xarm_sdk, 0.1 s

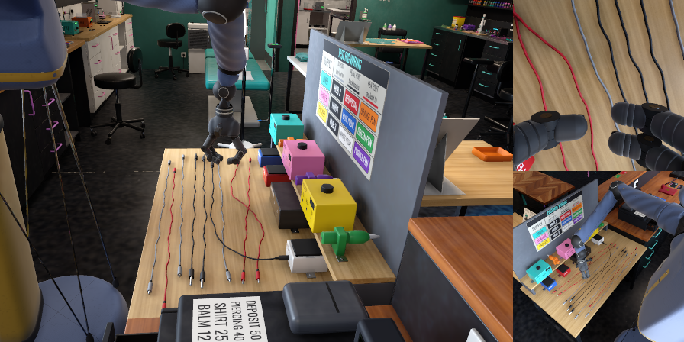R 660 -185 900, 1 0 -100, -80 60 -1, 20, tips 0 -22 159, 15 21 160, -15 21 160. Base. Camera 304 -1469 1501, 32 85 -43, 94 -33 5
arm.set_servo_cartesian([660.2, -185.3, 900.0, -179.7, 0.4, -126.6])
arm.set_gripper_position(112)
arm.move_thumb(0.0, -22.0, 158.7)
arm.move_index(15.2, 20.8, 160.2)
arm.move_middle(-15.2, 20.5, 159.8)
base.move(0.0, 0.0, 0.0)

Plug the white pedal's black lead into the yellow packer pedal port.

arm.set_servo_cartesian([661.5, -129.8, 901.9, -179.7, 0.4, -119.1])
arm.set_gripper_position(115)
arm.move_thumb(0.0, -22.2, 158.8)
arm.move_index(15.2, 21.3, 160.2)
arm.move_middle(-15.2, 21.3, 160.2)
base.move(0.0, 0.1, 0.0)
